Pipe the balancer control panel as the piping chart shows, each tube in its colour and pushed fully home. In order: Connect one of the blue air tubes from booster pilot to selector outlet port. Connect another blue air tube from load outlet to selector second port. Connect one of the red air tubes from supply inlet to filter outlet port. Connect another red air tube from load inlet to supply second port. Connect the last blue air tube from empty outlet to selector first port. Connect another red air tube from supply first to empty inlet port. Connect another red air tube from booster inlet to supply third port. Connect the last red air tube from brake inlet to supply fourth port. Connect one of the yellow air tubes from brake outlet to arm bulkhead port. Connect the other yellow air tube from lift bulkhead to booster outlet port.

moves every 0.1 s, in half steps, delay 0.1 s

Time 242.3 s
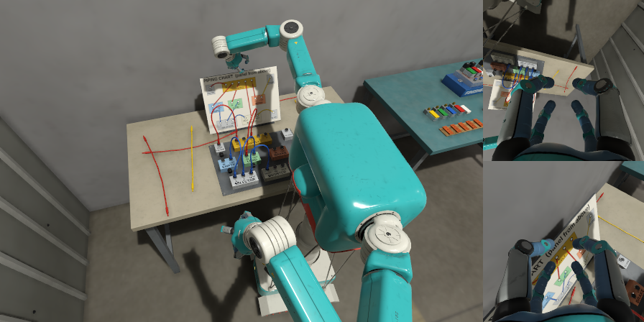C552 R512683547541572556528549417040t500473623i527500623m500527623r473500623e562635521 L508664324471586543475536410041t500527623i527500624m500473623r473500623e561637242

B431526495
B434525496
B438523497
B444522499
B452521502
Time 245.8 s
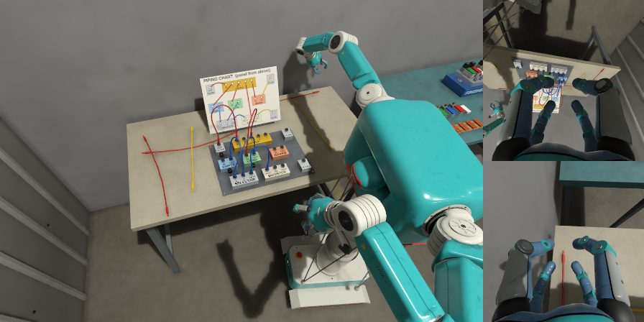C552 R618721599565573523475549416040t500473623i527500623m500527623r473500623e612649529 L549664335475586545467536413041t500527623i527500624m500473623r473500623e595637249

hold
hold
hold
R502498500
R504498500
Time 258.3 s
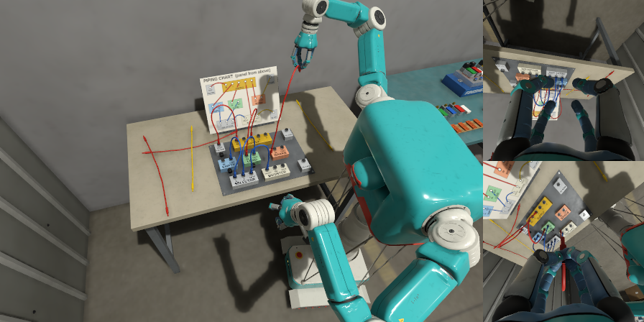C552 R560649483491598482532485406001t500497620i505500623m500512621r488500621e624626523 L536696353473583549467539414041t500527623i527500624m500473623r473500623e576677265

R486498389488490505500e349596514 L502518502
R482496384490492503500t500520484i466500467m500472477r529500477e355562484 L500520502
R478496380492494501500t500515489i471500476m500477484r523500484e378522463 L500520498
R474496378492496503500e389502448 L502518498
R466496379t500517488i469500474m500476483r525500483e390494434 L504520500
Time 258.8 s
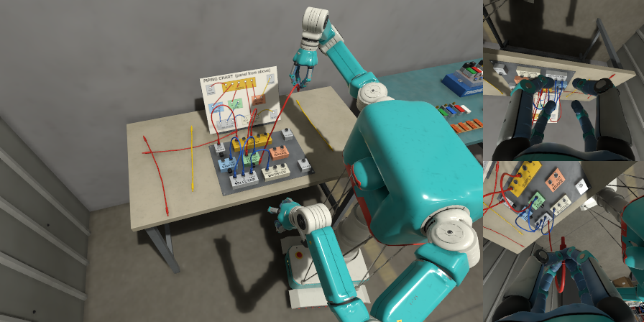C552 R554649452489596473539479410001t500497620i506500623m500512621r488500621e588640518 L536702354473583549467540414041t500527623i527500624m500473623r473500623e577680264

R460498385498498500500t500519485i466500469m500473479r528500479e403482427 L502520500
R456496383498498500500t500518486i467500471m500474480r526500480e413478420 L502522500
R456496385t500517487i469500473m500476482r525500482e420482412 L502520498
R458496385t500519485i466500469m500473479r528500479 L504520500
R459496391t500521483i464500465m500470475r530500475 L502518500
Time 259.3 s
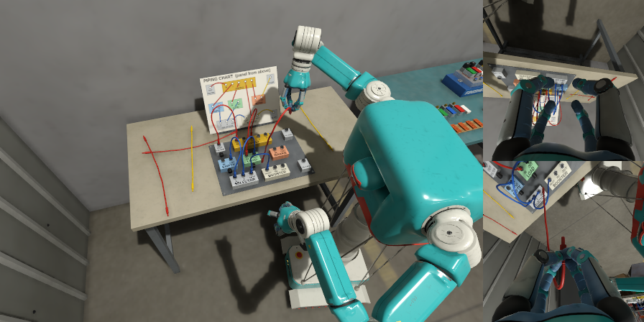C552 R542649421490595472539478411001t500497620i506500623m500512621r488500621e563635495 L536708354473583549467539414041t500527623i527500624m500473623r473500623e579684264

R468498416t500522481i463500462m500468473r532500473 L502514500
R481498449 L502508500
R494496478t500520483i465500466m500471476r529500476
Rt500515489i471500476m500477484r523500484
hold
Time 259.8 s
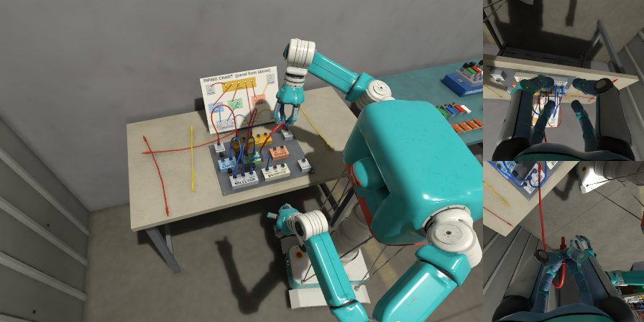C552 R537649408490595472539478411001t500497620i506500623m500512621r488500621e557634483 L536710354473583549467540414041t500527623i527500624m500473623r473500623e579685264

hold
hold
hold
R504496502
hold
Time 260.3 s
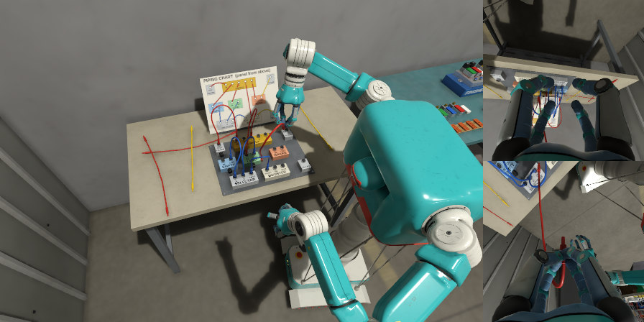C552 R537649408490595471539478411001t500497620i506500623m500512621r488500621e557634484 L536710354473583549467540414041t500527623i527500624m500473623r473500623e579685264

R502498502
hold
hold
hold
hold
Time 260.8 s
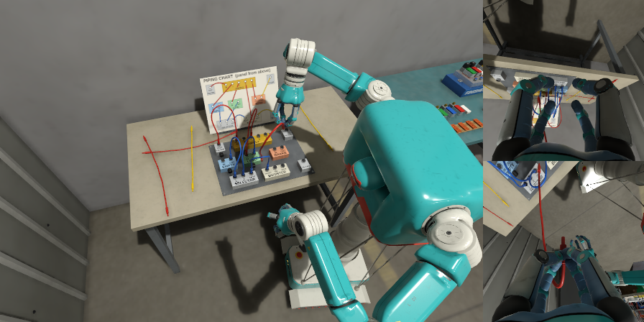C552 R537649408490595471539478411001t500497620i506500623m500512621r488500621e557634484 L536710354473583549467540414041t500527623i527500624m500473623r473500623e579685264

hold
R502496500
hold
hold
hold
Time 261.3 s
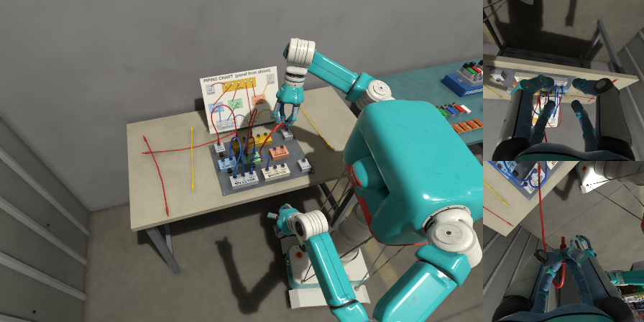C552 R537649408490595471539478411001t500497620i506500623m500512621r488500621e557634484 L536710354473583549467540414041t500527623i527500624m500473623r473500623e579685264

hold
hold
hold
hold
hold
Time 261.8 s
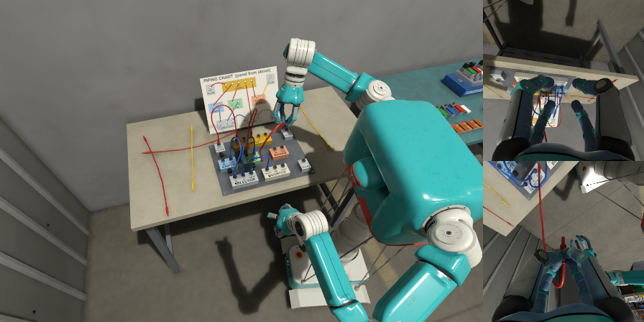C552 R537649408490595471539478411001t500497620i506500623m500512621r488500621e557634484 L536710354473583549467540414041t500527623i527500624m500473623r473500623e579685264

hold
hold
hold
hold
hold
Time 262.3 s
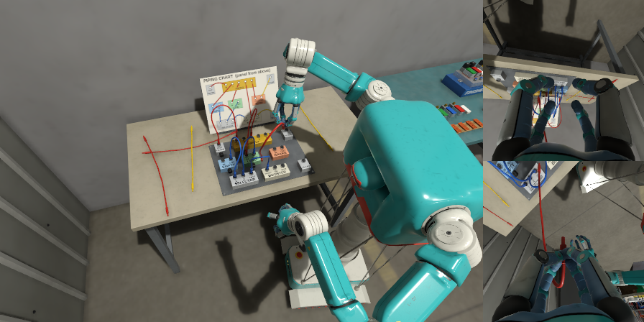C552 R537649408490595471539478411001t500497620i506500623m500512621r488500621e557634484 L536710354473583549467540414041t500527623i527500624m500473623r473500623e579685264

hold
hold
hold
hold
hold
hold
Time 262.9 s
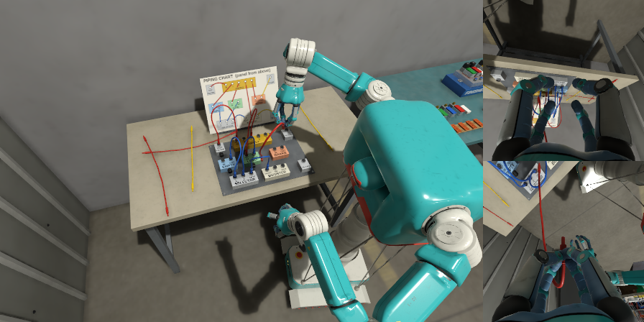C552 R537649408490595471539478411001t500497620i506500623m500512621r488500621e557634484 L536710354473583549467540414041t500527623i527500624m500473623r473500623e579685264

hold
hold
hold
hold
hold
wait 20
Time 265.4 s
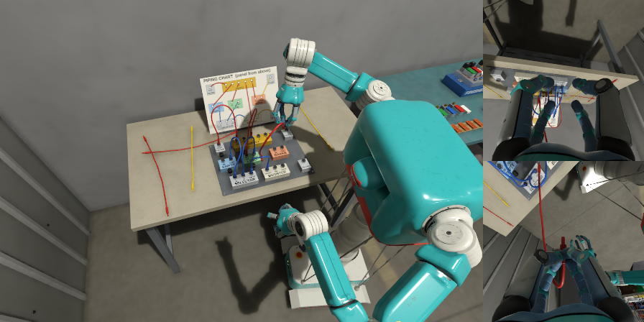C552 R537649408490595471539478411001t500497620i506500623m500512621r488500621e557634484 L536710354473583549467540414041t500527623i527500624m500473623r473500623e579685264

hold
hold
hold
hold
hold
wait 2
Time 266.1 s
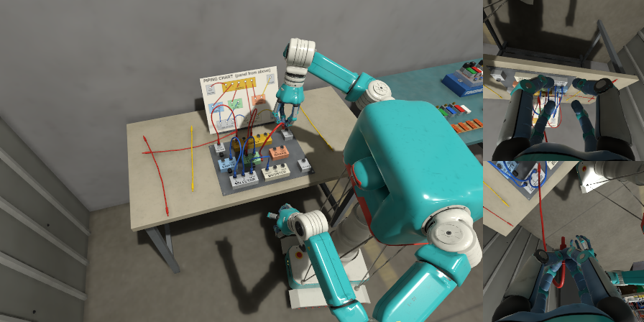C552 R537649408490595471539478411001t500497620i506500623m500512621r488500621e557634484 L536710354473583549467540414041t500527623i527500624m500473623r473500623e579685264

hold
hold
hold
hold
hold
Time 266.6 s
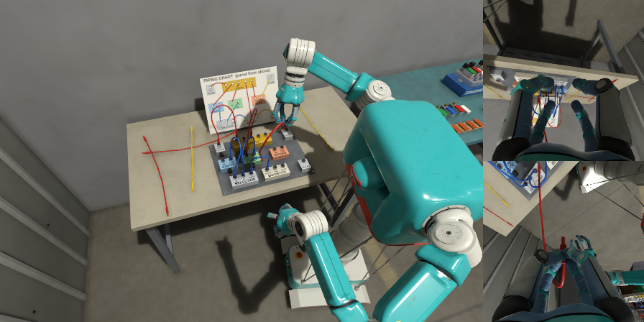C552 R537649408490595471539478411001t500497620i506500623m500512621r488500621e557634484 L536710354473583549467540414041t500527623i527500624m500473623r473500623e579685264

hold
hold
hold
hold
hold
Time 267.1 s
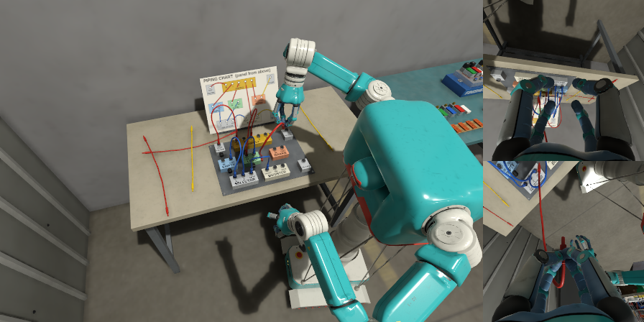C552 R537649408490595471539478411001t500497620i506500623m500512621r488500621e557634484 L536710354473583549467540414041t500527623i527500624m500473623r473500623e579685264

hold
hold
hold
R504482498 L502482498
R504464496 L502464496
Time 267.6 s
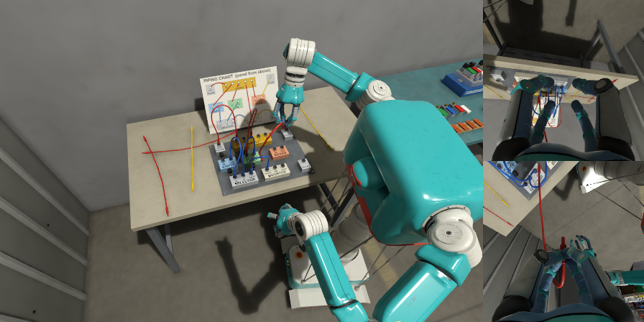C552 R537649408490595471539478411001t500497620i506500623m500512621r488500621e557634483 L536710354473583549467540414041t500527623i527500624m500473623r473500623e579684264

R504446494e513454489 L502446496
R504436494e517444487 L502436496
R504432496e517448483 L504432494
R504434494e519448481 L502432494
R504434494e517452479 L502434494
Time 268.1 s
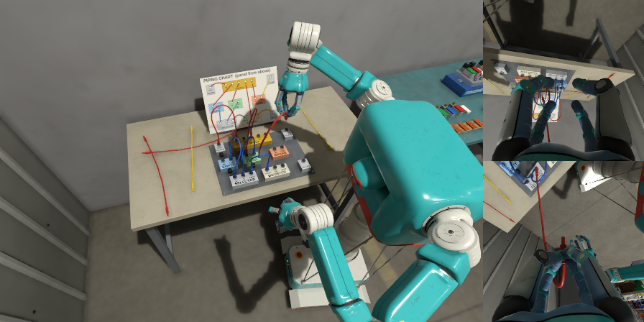C552 R537634407490595471539478411001t500497620i506500623m500512621r488500621e561621479 L536695352473583549467539414041t500527623i527500624m500473623r473500623e576676264

R504436494e517454479 L502436496
R504448496e519460485 L504448498
R504464498e515472489 L502462498
R502480498 L502480498
hold
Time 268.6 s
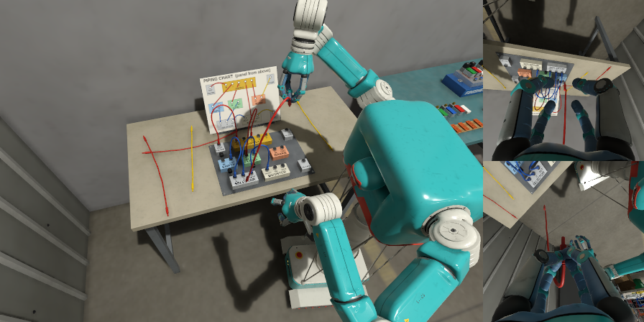C552 R538622406490595471539477411001t500497620i506500623m500512621r488500621e565612475 L537682351473583549467539414041t500527623i527500624m500473623r473500623e574669264

hold
L502496500
hold
hold
hold
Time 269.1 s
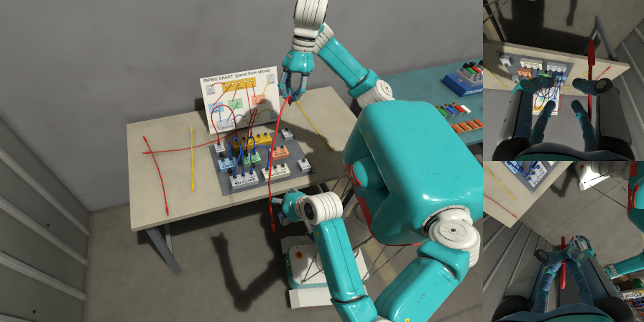C552 R538621405490595471539478411001t500497620i506500623m500512621r488500621e565612475 L537682351473583549467539414041t500527623i527500624m500473623r473500623e574669264

hold
L502498500
hold
hold
hold
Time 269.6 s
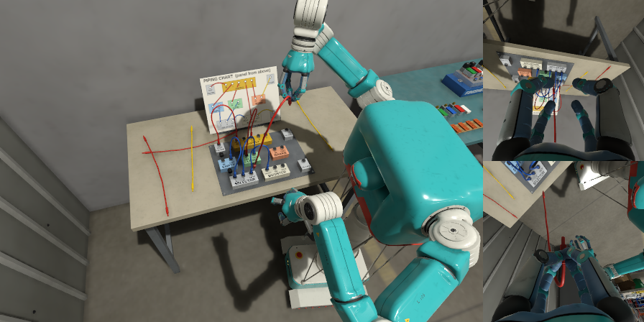C552 R538621405490595471539478411001t500497620i506500623m500512621r488500621e565612475 L536682351473583549467539414041t500527623i527500624m500473623r473500623e574669264

hold
hold
hold
hold
hold
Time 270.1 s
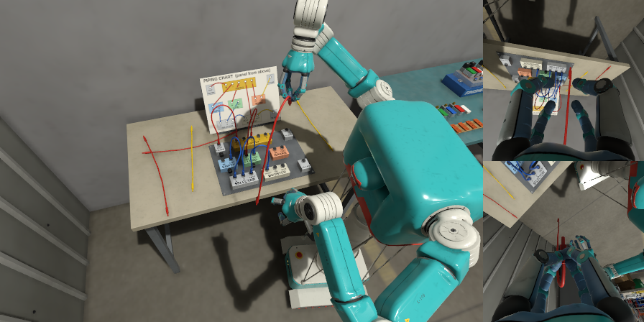C552 R538621405490595471539477411001t500497620i506500623m500512621r488500621e565612475 L536682351473583549467539414041t500527623i527500624m500473623r473500623e574669264

hold
hold
hold
hold
hold
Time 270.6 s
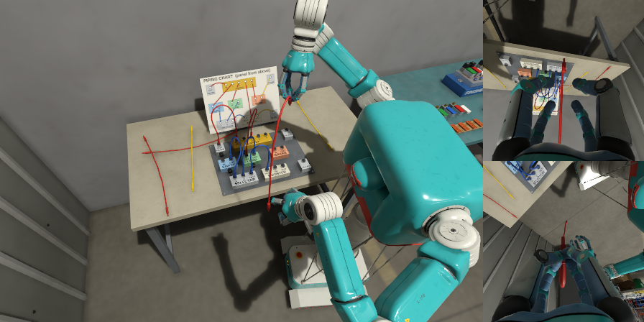C552 R538621405490595471539478411001t500497620i506500623m500512621r488500621e565612475 L536682351473583549467539414041t500527623i527500624m500473623r473500623e574669264

hold
hold
hold
hold
hold
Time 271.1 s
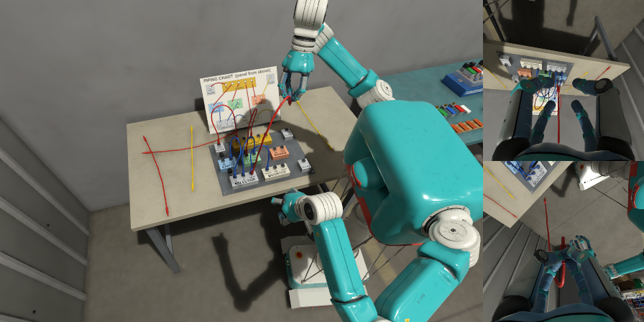C552 R538621405490595471539477411001t500497620i506500623m500512621r488500621e565612475 L536682351473583549467539414041t500527623i527500624m500473623r473500623e574669264

hold
hold
hold
hold
hold
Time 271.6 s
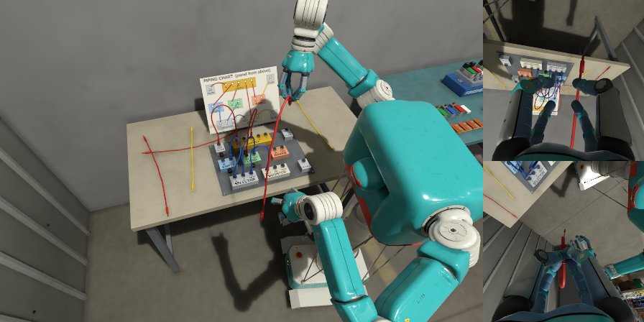C552 R538621405490595471539478411001t500497620i506500623m500512621r488500621e565612475 L536682351473583549467539414041t500527623i527500624m500473623r473500623e574669264

hold
hold
hold
hold
hold
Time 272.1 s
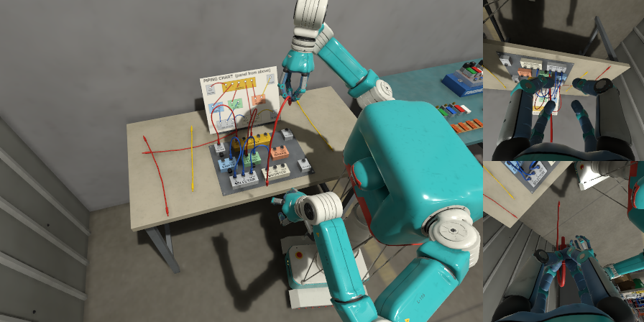C552 R538621405490595471539478411001t500497620i506500623m500512621r488500621e565612475 L536682351473583549467539414041t500527623i527500624m500473623r473500623e574669264

hold
hold
hold
hold
hold
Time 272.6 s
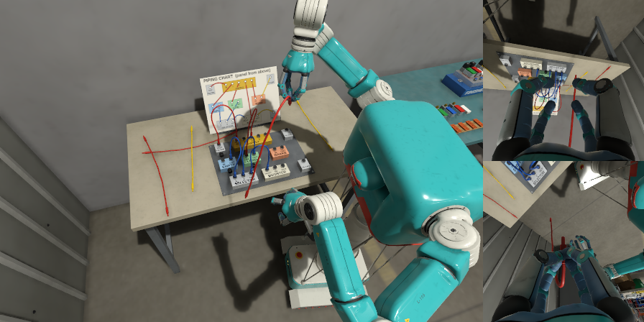C552 R538621405490595471539477411001t500497620i506500623m500512621r488500621e565612475 L536682351473583549467539414041t500527623i527500624m500473623r473500623e574669264

hold
hold
hold
hold
hold
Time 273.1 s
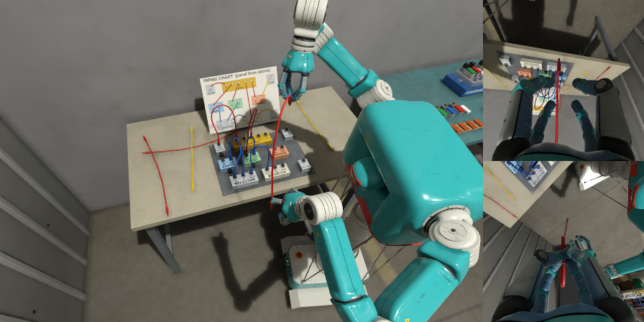C552 R538621405490595471539478411001t500497620i506500623m500512621r488500621e565612475 L536682351473583549467539414041t500527623i527500624m500473623r473500623e574669264

hold
hold
hold
hold
hold
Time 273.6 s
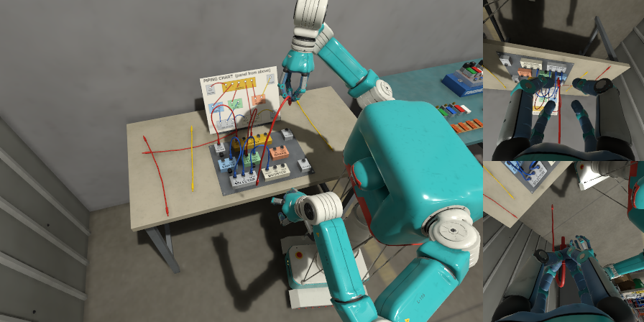C552 R538621405490595471539478411001t500497620i506500623m500512621r488500621e565612475 L536682351473583549467539414041t500527623i527500624m500473623r473500623e574669264

hold
hold
hold
hold
hold
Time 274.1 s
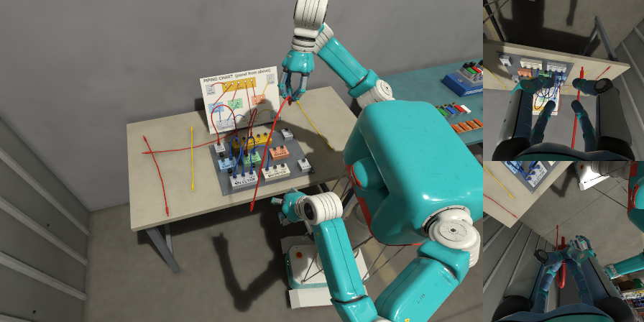C552 R538621405490595471539477411001t500497620i506500623m500512621r488500621e565612475 L536682351473583549467539414041t500527623i527500624m500473623r473500623e574669264

hold
hold
hold
hold
hold
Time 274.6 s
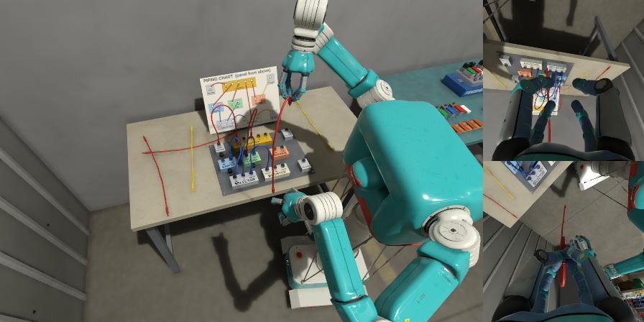C552 R538621405490595471539478411001t500497620i506500623m500512621r488500621e565612475 L536682351473583549467539414041t500527623i527500624m500473623r473500623e574669264

hold
hold
hold
hold
hold
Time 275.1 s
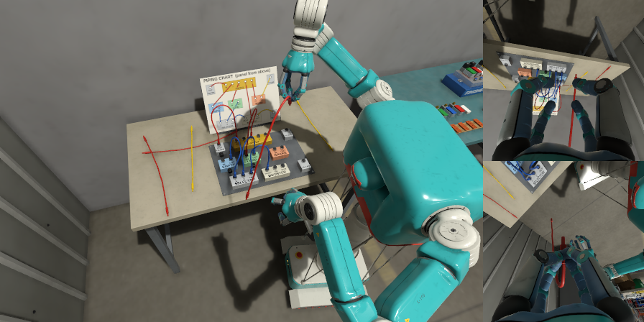C552 R538621405490595471539477411001t500497620i506500623m500512621r488500621e565612475 L536682351473583549467539414041t500527623i527500624m500473623r473500623e574669264

hold
hold
hold
hold
hold
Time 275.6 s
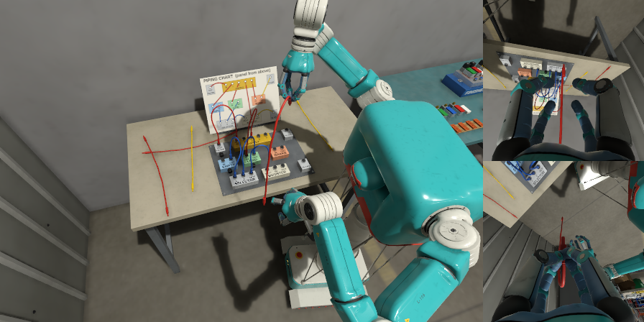C552 R538621405490595471539478411001t500497620i506500623m500512621r488500621e565612475 L536682351473583549467539414041t500527623i527500624m500473623r473500623e574669264

hold
hold
hold
hold
hold
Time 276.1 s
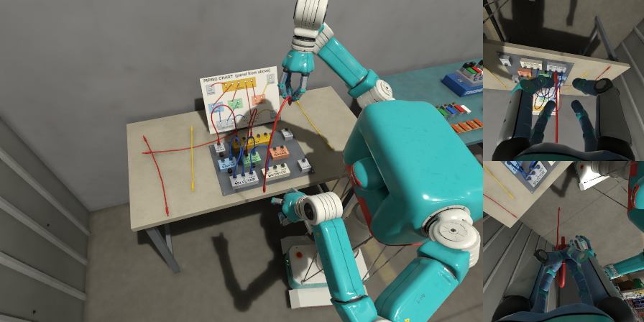C552 R538621405490595471539478411001t500497620i506500623m500512621r488500621e565612475 L536682351473583549467539414041t500527623i527500624m500473623r473500623e574669264

hold
hold
hold
hold
hold
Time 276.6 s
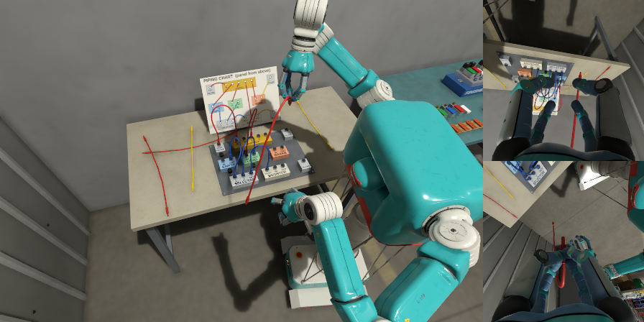C552 R538621405490595471539477411001t500497620i506500623m500512621r488500621e565612475 L536682351473583549467539414041t500527623i527500624m500473623r473500623e574669264

hold
hold
hold
hold
hold
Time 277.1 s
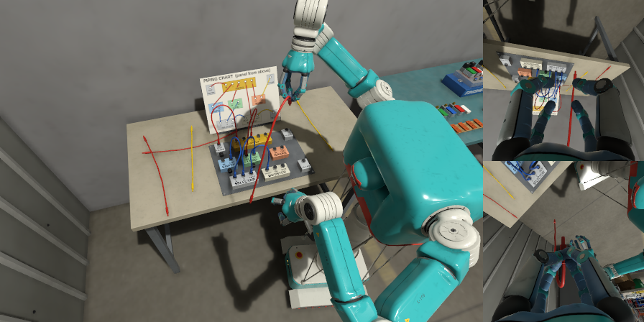C552 R538621405490595471539477411001t500497620i506500623m500512621r488500621e565612475 L536682351473583549467539414041t500527623i527500624m500473623r473500623e574669264

hold
hold
hold
hold
hold
